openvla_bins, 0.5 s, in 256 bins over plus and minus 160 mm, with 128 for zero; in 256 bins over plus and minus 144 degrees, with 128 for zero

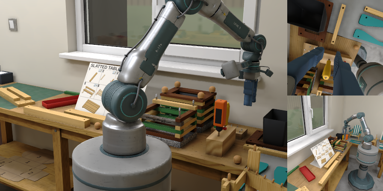R 435 30 1535, 0 97 26, -54 22 -81, 33. Base. Camera 647, 0 -96 -27

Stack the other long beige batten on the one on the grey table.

56 90 164 128 128 128 92 128 128 128
